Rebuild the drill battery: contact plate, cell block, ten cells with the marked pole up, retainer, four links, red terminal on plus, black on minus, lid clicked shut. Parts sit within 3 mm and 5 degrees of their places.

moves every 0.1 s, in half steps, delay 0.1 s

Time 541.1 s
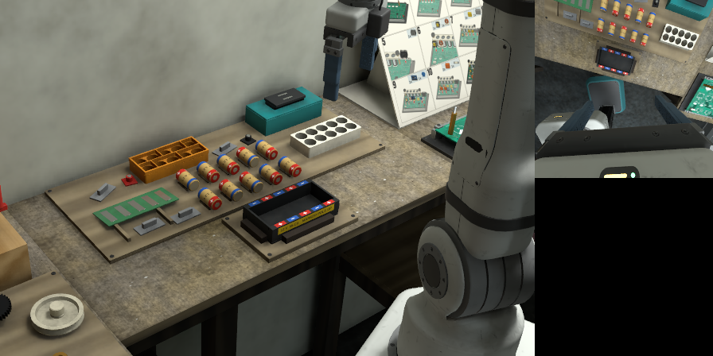C534 R537645528500600500550500586110e567555447

hold
R492504500500496500500
R481512503500492500460
R457528505500484500460
R436544507500474500463
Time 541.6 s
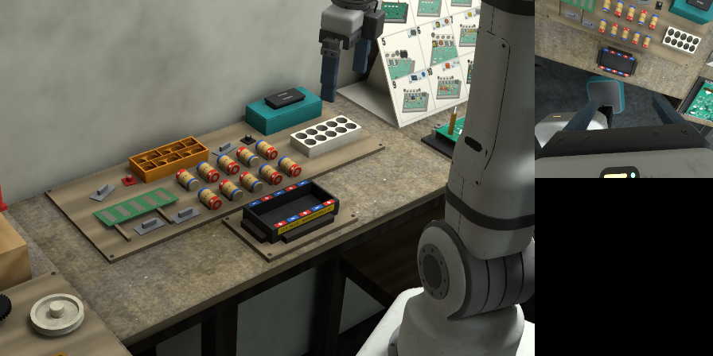C534 R535647529500600500547500588097e566555448

R413558505500464500500
R396568506500456500500
R388574506499452502500
R384576505499452502500
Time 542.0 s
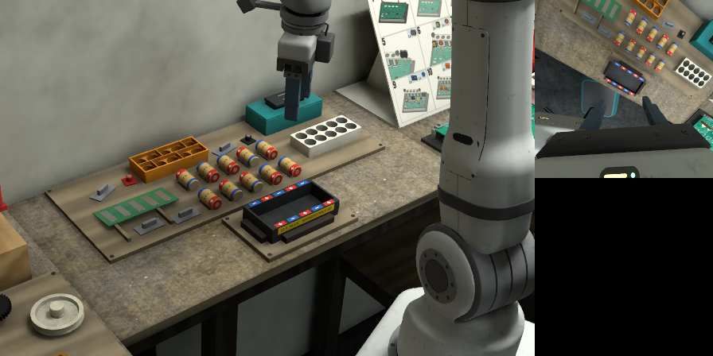C534 R516660530501600500521500598064e559557458

R386576505501454502500
R386576505501452502500
R386574505501452502500
R384574505500452500500
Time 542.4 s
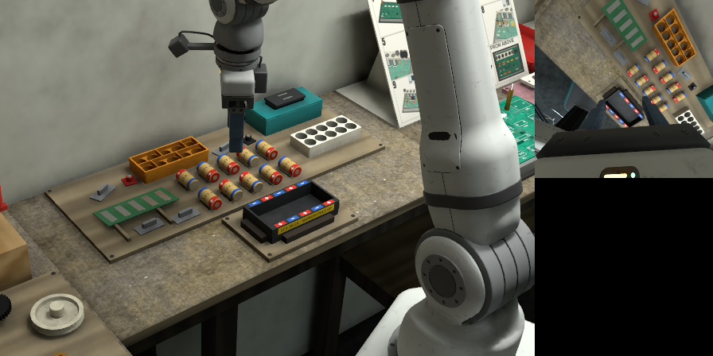C534 R493675531500600500487500599064e544563471

R384576505500454500500
R386576507501452502500
R395572506501456502500
R408564503499460502500
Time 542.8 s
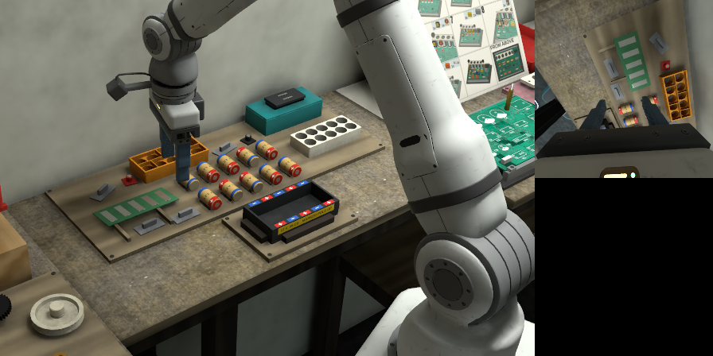C534 R469691532501600500455500589064e526575481

R429550503499470502500
R451532503501480502500
R473516501501488502500
hold
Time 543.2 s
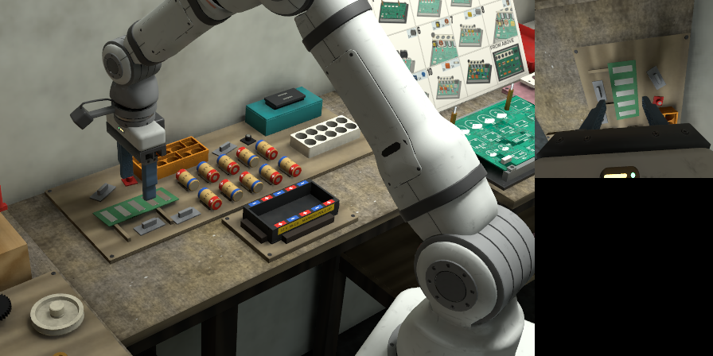C534 R457700532500600500440500580064e514585486

hold
hold
hold
hold
R501510502
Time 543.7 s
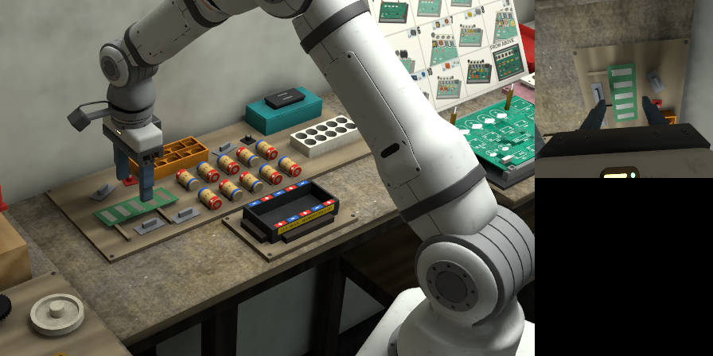C534 R455701532500600500438500578064e513586486

R501520502
R501534502
R502538501
R502532501
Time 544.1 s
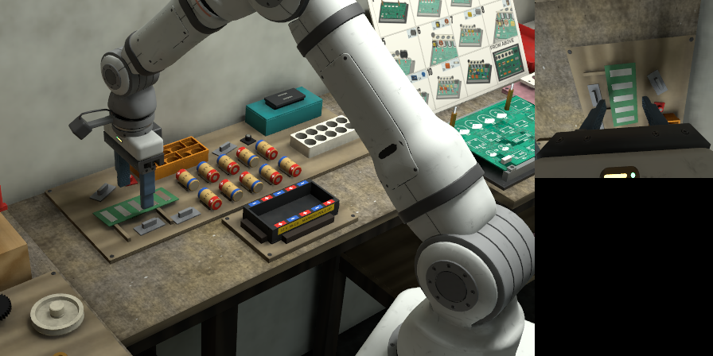C534 R455706532500600500438500578064e512588487

R502520501
R499510502
R497504503
R494500507
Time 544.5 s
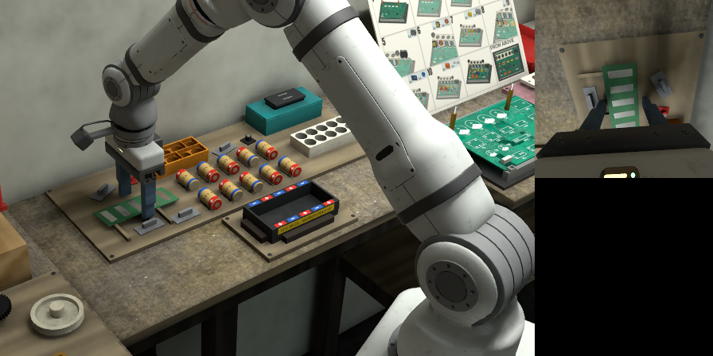C534 R455709533500600500438500578064e510590489

R493498509
R496498507
R496500505
hold
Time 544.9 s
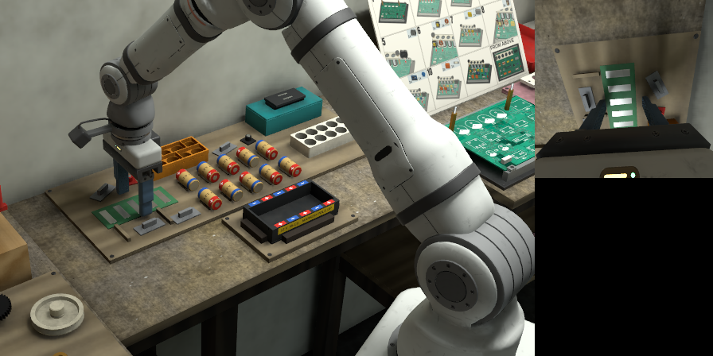C534 R454709534500600500438500578064e510591489

hold
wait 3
R504490501
R511480505
R530474519501500498500
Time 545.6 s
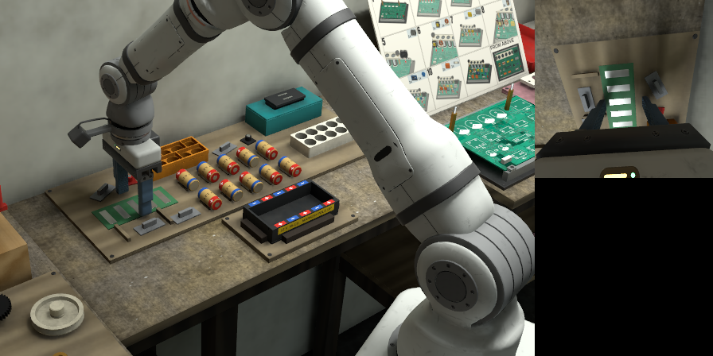C534 R454709534500600500438500578064e510591489

R548476530
R550488531
R539500523
R521504512
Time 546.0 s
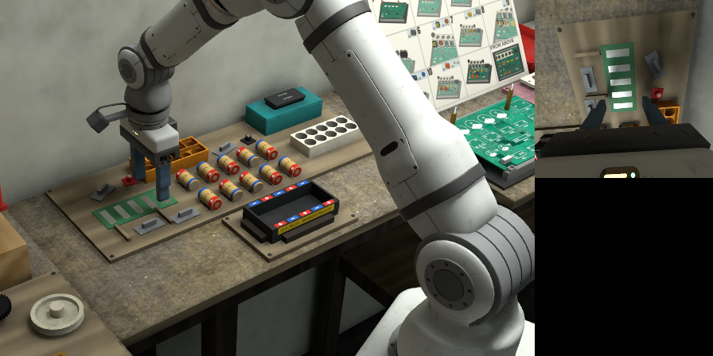C534 R462705539500600500438500578064e515588491

hold
hold
hold
hold
R500506500
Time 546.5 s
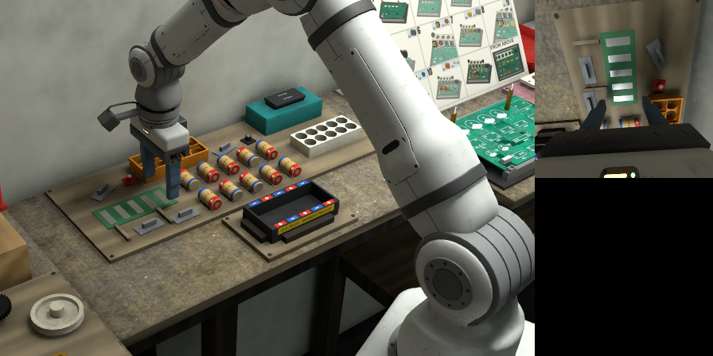C534 R465705541500600500438500578064e516588492

R500514500
R500520500
R500522500499500502500
R502520501
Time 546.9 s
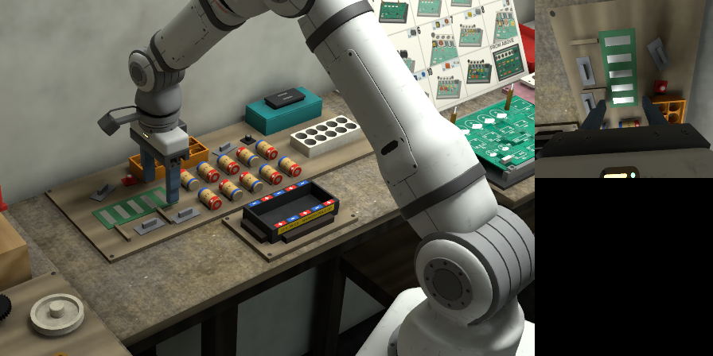C534 R465708541501600500438500578064e515589492

R502514501
R500508500
R498504499
R500502500
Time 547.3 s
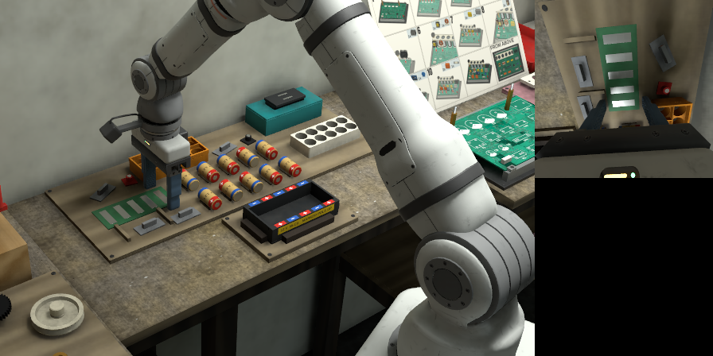C534 R465711541500600500438500578065e515590494

hold
R500502500500500500481
hold
hold
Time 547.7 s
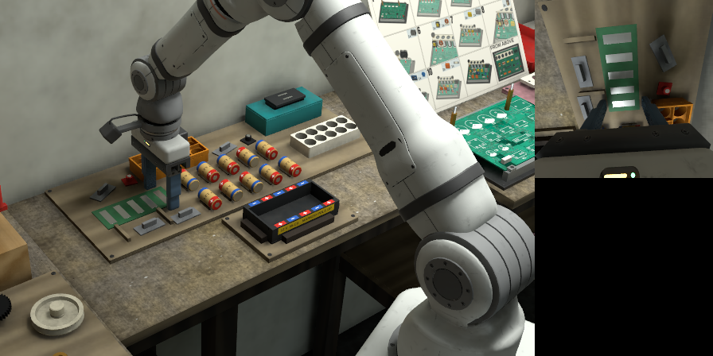C534 R465711541500600500438500578059e515591494

hold
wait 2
R500494500
R500484500
R502466501
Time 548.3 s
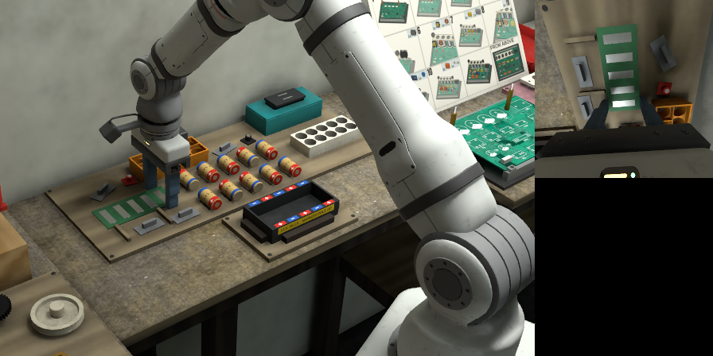C534 R465710541500600500438500578056e515590493

R506450500
R521434500502500499500
R540424499505502495500
R568420496508502494500
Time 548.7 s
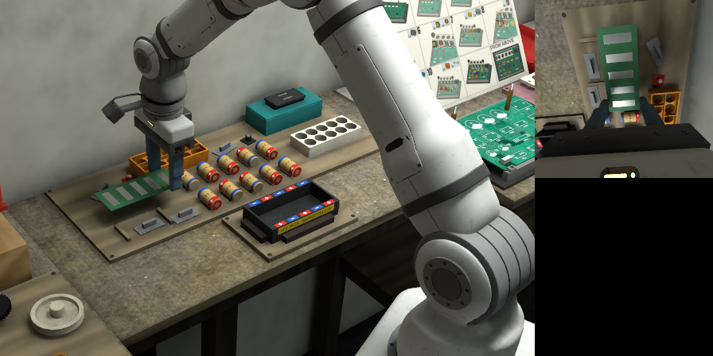C534 R468699541500600501438499578056e518585490

R588422496510500493500
R607430495511500491500
R618442494511502489500
R626462494511500489500
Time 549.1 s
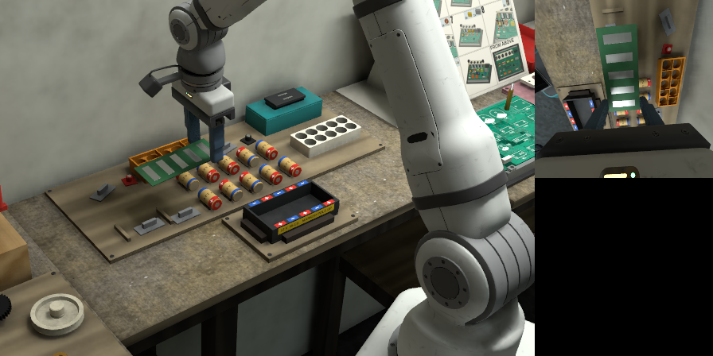C534 R487684540506599509438497579056e531572482

R630478495511500489500
R632500496511500489500
R626518494511498491500
R606536492508498492500
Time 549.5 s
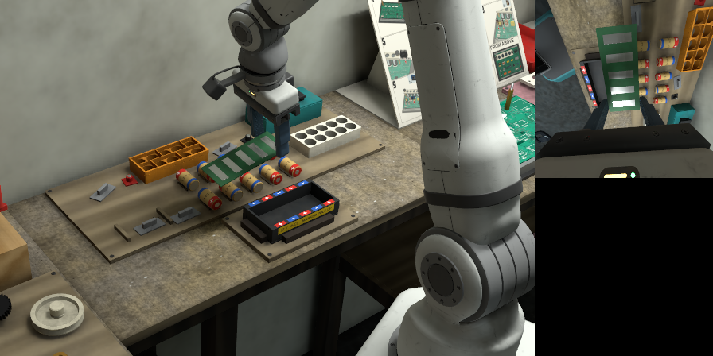C534 R513681539512598517438494578056e545564473

R583544494506498493500
R553548496
R530542498
R511530497501498498500
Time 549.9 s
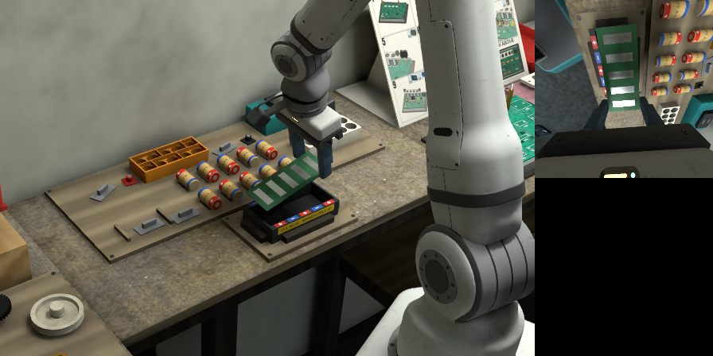C534 R528690538515597520437494577056e550563474

R502518499
R500508500500500500500
R500502500
hold
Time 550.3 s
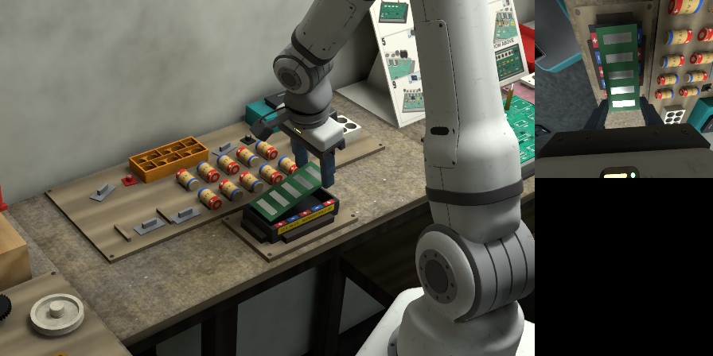C534 R529694538516597521436494577056e549564476

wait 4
R500502500
R500506500
R500508500
R500508500
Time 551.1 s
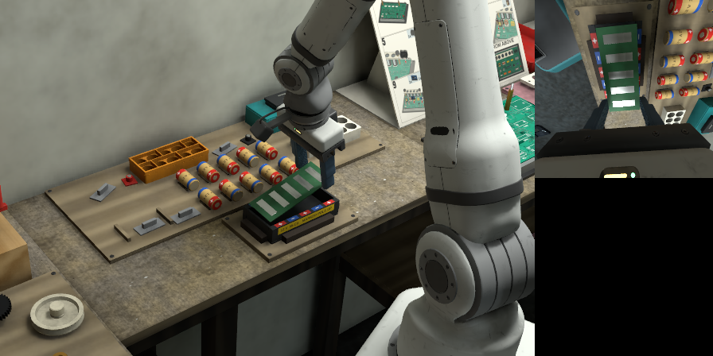C534 R529694538516597521436494577056e548564477

R502506501
R502504499499500498500
R502502499497500497500
R501502498495502496500
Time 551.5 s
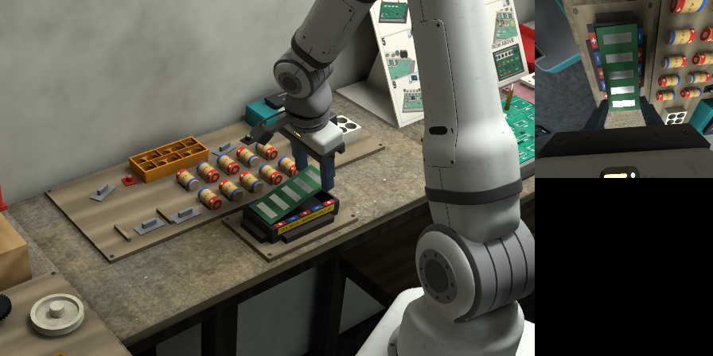C534 R529695538516597520436494577056e548565478

R500502500495502496500
R500504500495502496500
R500506500497502497500
R500508500
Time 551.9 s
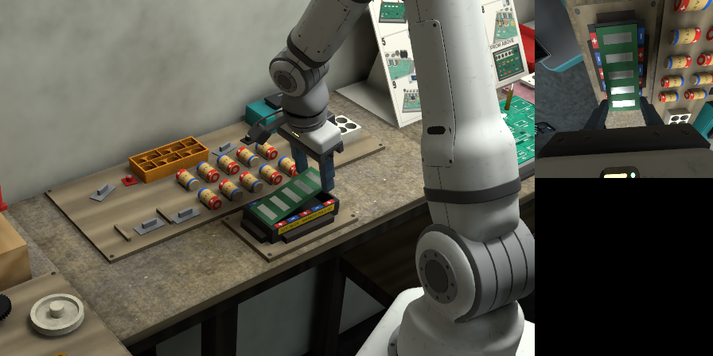C534 R529696538519597517437499578056e547566479

R500510500
R500510500
R500510500
R500510500
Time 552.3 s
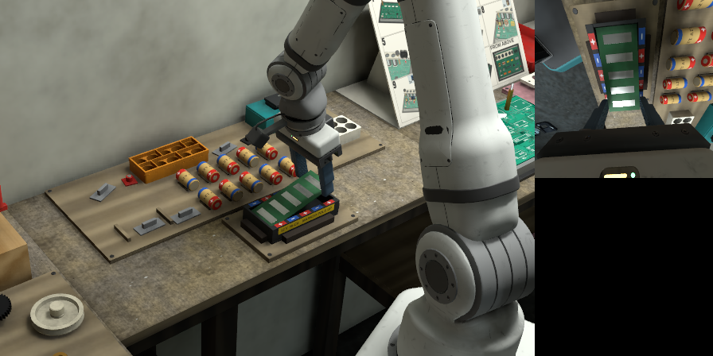C534 R530698538520597516438500578056e546567481

R500510500
R500510500
R500510500
R500512500
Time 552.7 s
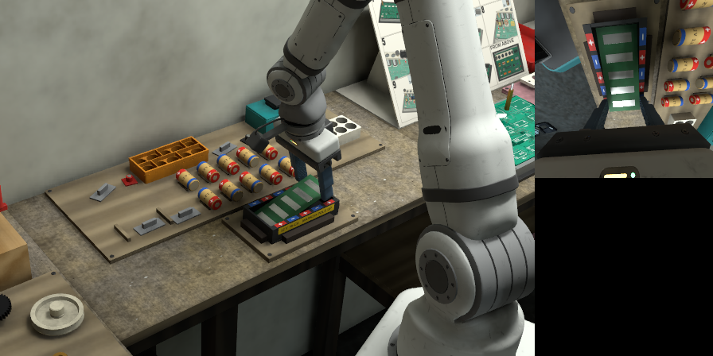C534 R529700538520597516438500578056e545568483

R500508500500500500512
R500504500
hold
hold
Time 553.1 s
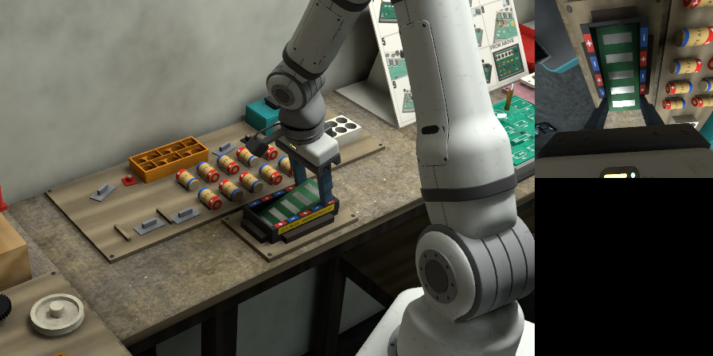C534 R529702538520597516438500578059e544568484

hold
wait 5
R501494502
R502488509
R505482528498500499500
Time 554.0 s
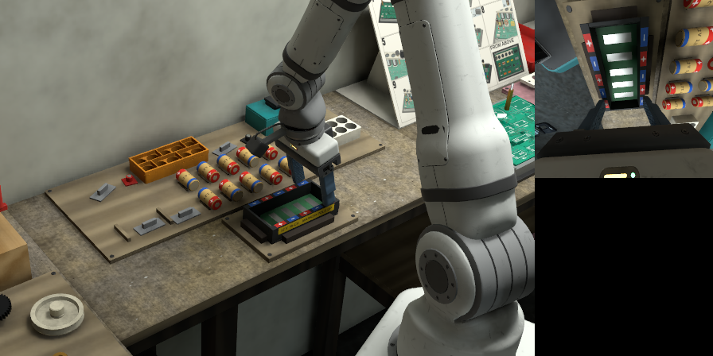C534 R529702538520597516438500578068e544568484

R507480550496502501503
R511480578493504502500
R514482597491504504500
R517488615488502507500
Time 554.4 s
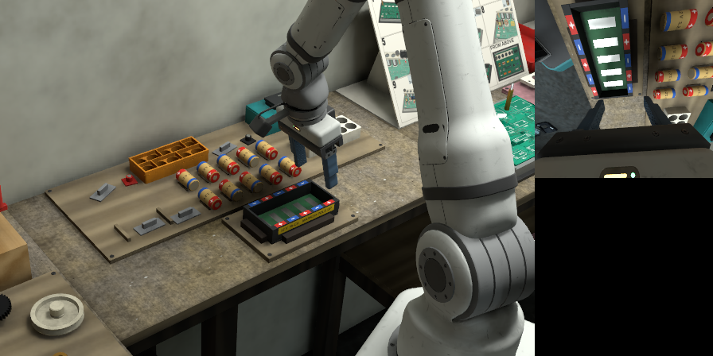C534 R531698548519597513439502579071e546570487

R518496621489500511500
R519504624490500514500
R518508619491498516500
R518510607493496517500
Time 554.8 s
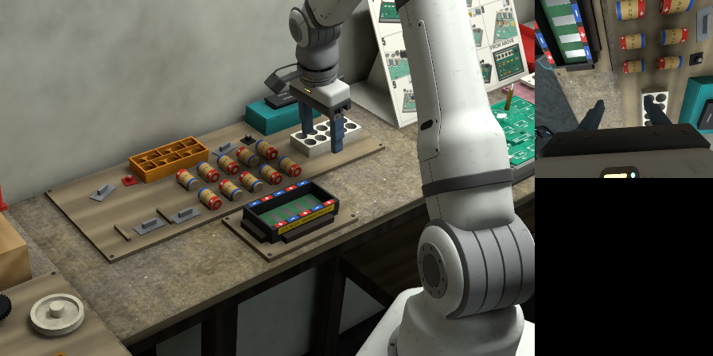C534 R534696572513599504439504579071e549579502

R517512588496496515500
R512510561499496512500
R508508540500498508500
R503502518
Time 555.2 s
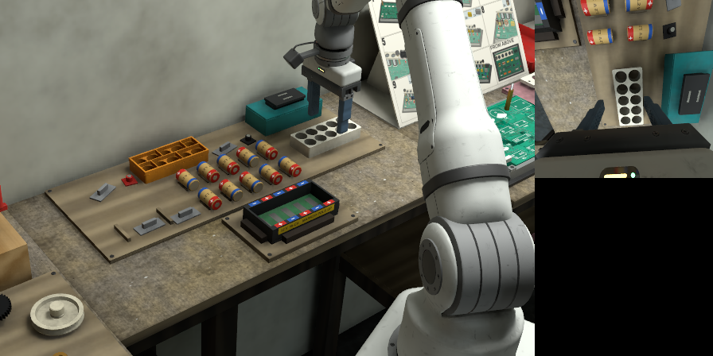C534 R537699591502600500437501577071e553590515

R500500506
hold
hold
hold
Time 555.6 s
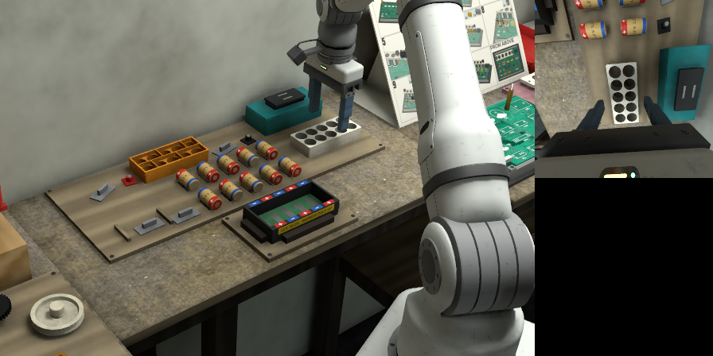C534 R537699593500600500437500577071e554592516

hold
R500508500
R498520499
R498530499
R498532501
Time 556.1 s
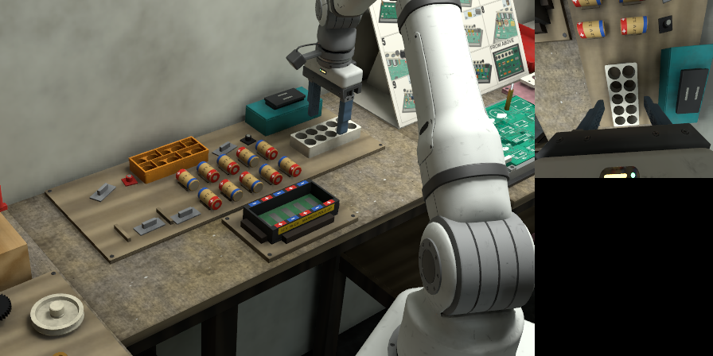C534 R537702593500600500437500577071e554593517

R499526502
R500516500
R501506498
hold
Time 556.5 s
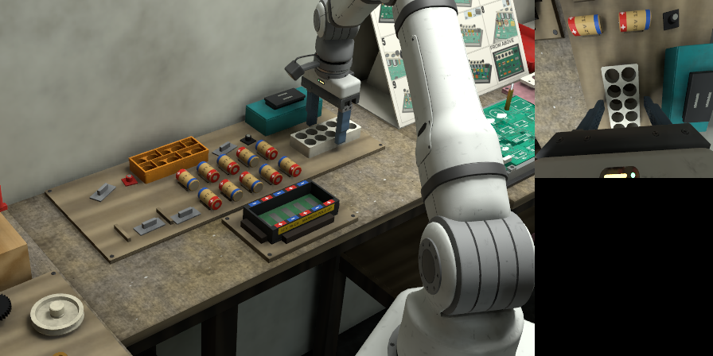C534 R537707594500600500437500577071e553596519

R500500500
R500500500500500500475
hold
hold
hold
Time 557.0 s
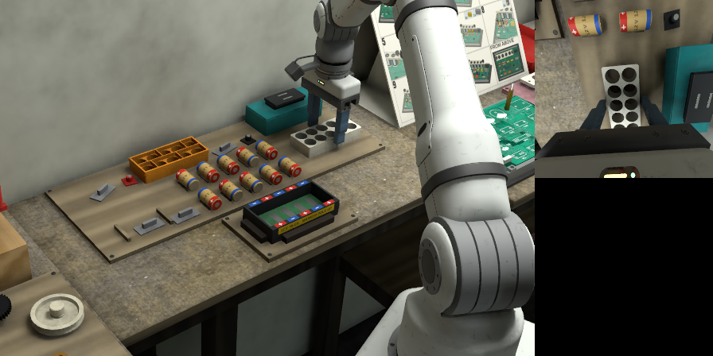C534 R537707593500600500437500577059e553596519

hold
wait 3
R500492500
R498484499
R497472489
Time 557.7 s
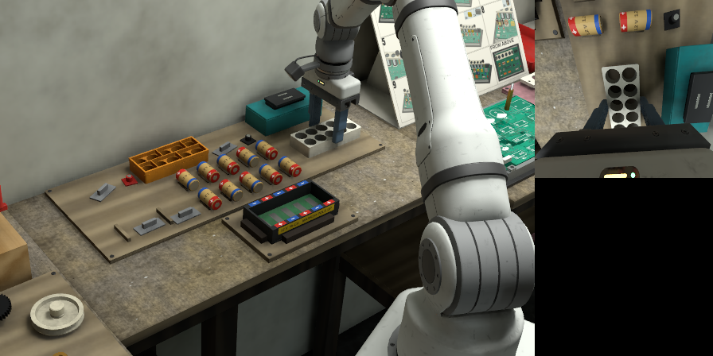C534 R537706593500600500437500577056e553596519

R492466475
R485460450502500501500
R478458429
R473462405502500501500
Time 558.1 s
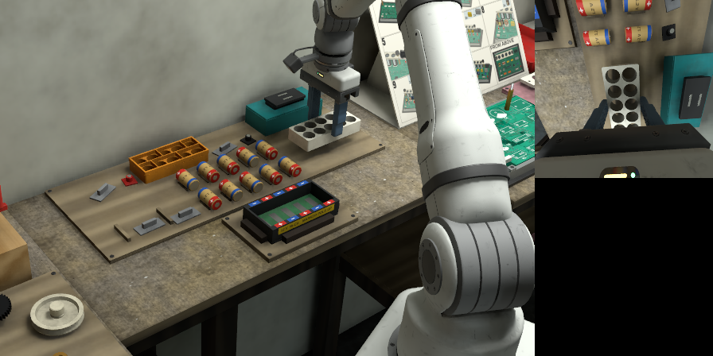C534 R535700588500600501437499577056e553589514

R471470390502500501500
R467478381502500501500
R467482381502500501500
R467488381502500501500
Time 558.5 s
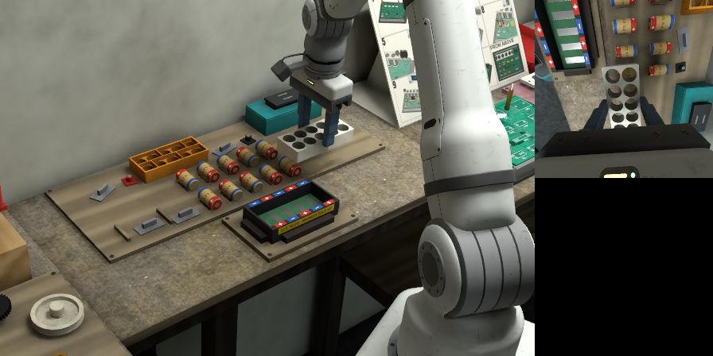C534 R529694567500600503437497577056e551575498

R467492381502500501500
R471500388501500502500
R475508404501500502500
R481514426
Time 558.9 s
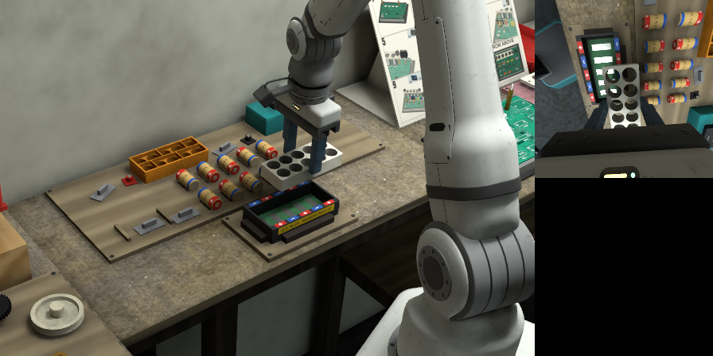C534 R523692542499600505437495577056e550566482

R487516449501500502500
R493514473
R498512491
hold
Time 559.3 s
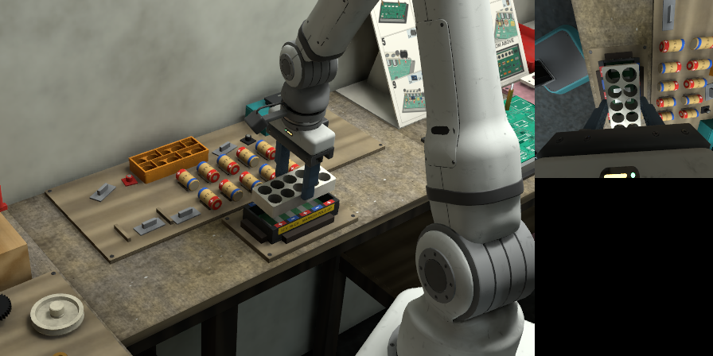C534 R520695530498600507437493577056e549564477

R500502500
hold
hold
hold
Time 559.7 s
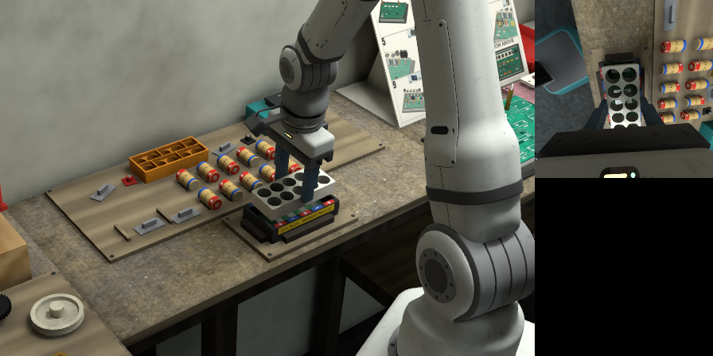C534 R520696530498600506437494577056e549564477

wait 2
R500502500
R499506498501502498500
R499510498
R500510500
R500506500
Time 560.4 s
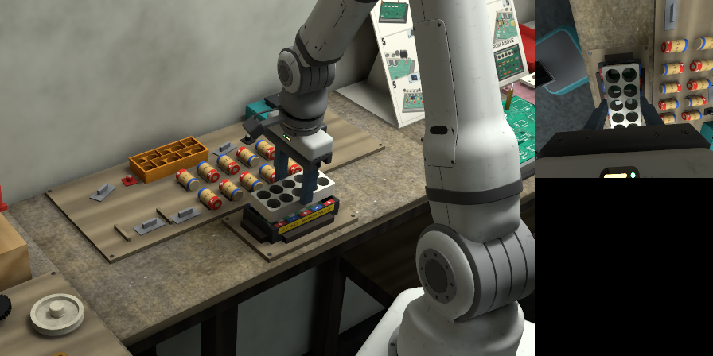C534 R520697530499600507438494578056e548565478

R501504498498500499500
R499502496496500499500
R501502498494500498500
R500502500492500498500
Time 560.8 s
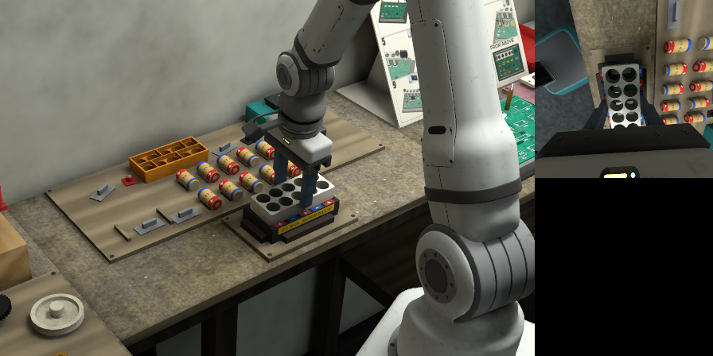C534 R520699530499600506438495578056e548565479

R499504502492500498500
R499506502494500498500
R500508500
R500508500
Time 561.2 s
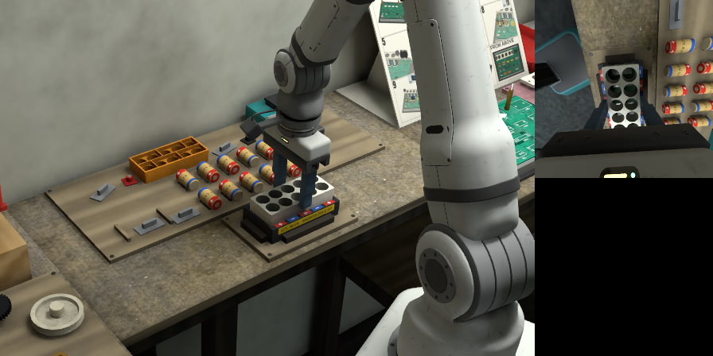C534 R520700530500600500438500578056e547567482

R500510500
R500510500
R500510500
R500508500500500500512
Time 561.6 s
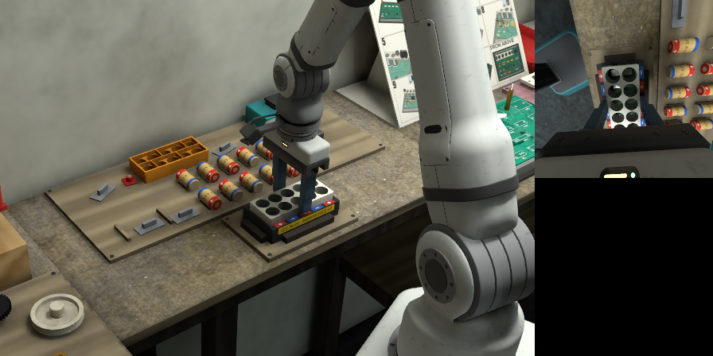C534 R520702530500600500438500578056e546568483

hold
hold
hold
hold
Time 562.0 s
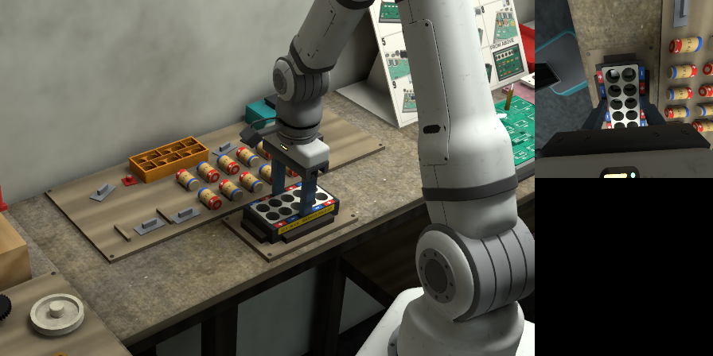C534 R520703530500600500438500578065e545568484

hold
hold
hold
hold
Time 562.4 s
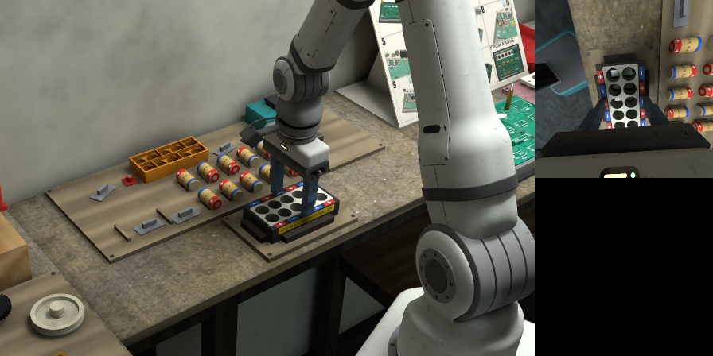C534 R520703530500600500438500578068e545568484

hold
hold
hold
hold
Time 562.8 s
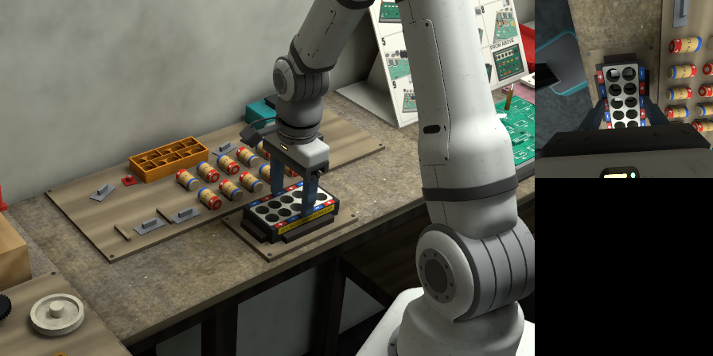C534 R520703530500600500438500578068e545568484

hold
hold
R502494501
R502488501503500497464
R501484502508502494500
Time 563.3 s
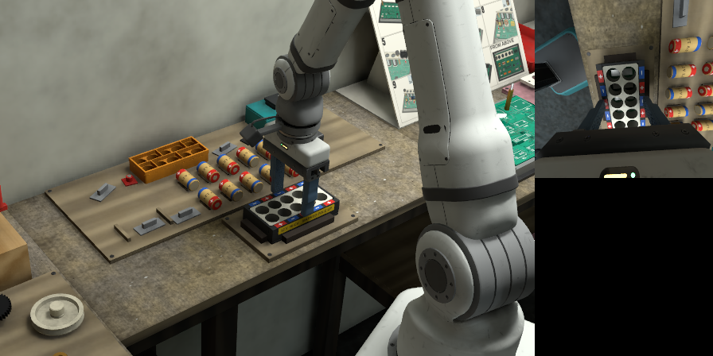C534 R520702530501600500438500578068e546568484

R501484504513506489500
R500486508520510487500
R498488514526514489500
R495492517530522496500
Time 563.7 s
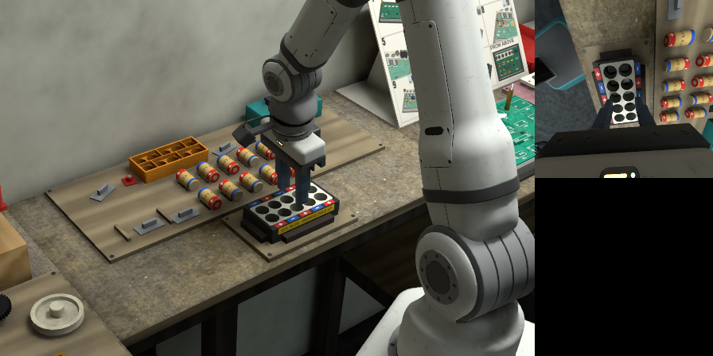C534 R520699531507599509440497580039e545566480

R492494523529528506500
R491494524526538520500
R490494528521546529500
R491494531514552537500
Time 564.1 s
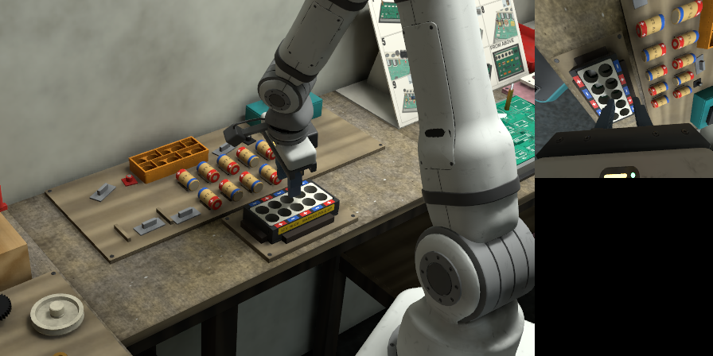C534 R518698536506596529462476589032e544565477

R493496533509554542500
R492498535506556545500
R493500533504556545500
R494500529501550540500
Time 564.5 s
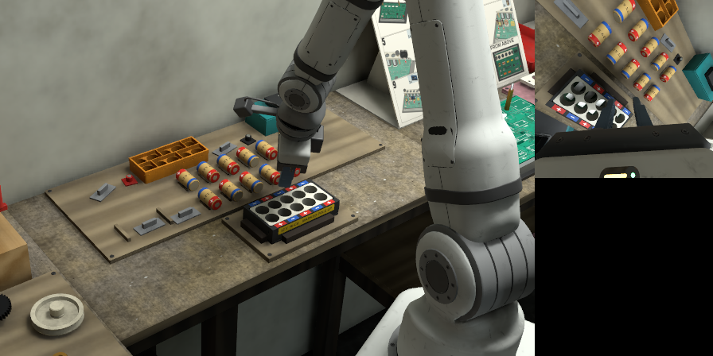C534 R517697543490593535508465593032e547565478

R495500526500542535500
R495500526499538533500
R495502526497538534500
R495504526495538534500
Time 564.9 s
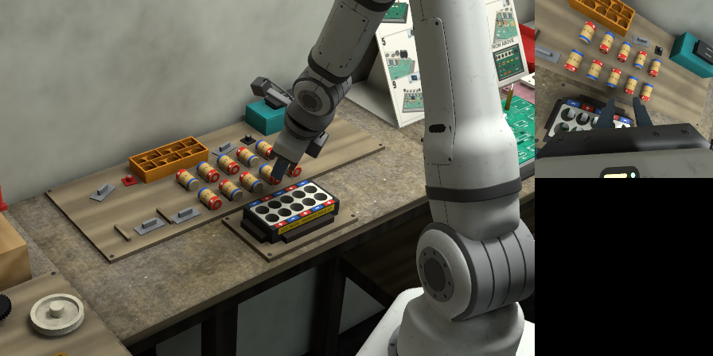C534 R515698549479589540544472585032e549566481

R493504523492536535500
R493504525492536535500
R495504524493534533500
R497504520495528526500
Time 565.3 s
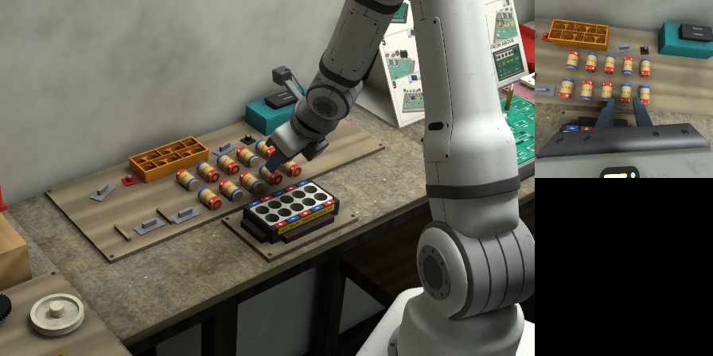C534 R514699554468585543570491571032e550568486

R499502512498518516500
hold
R499500502499502502500
hold
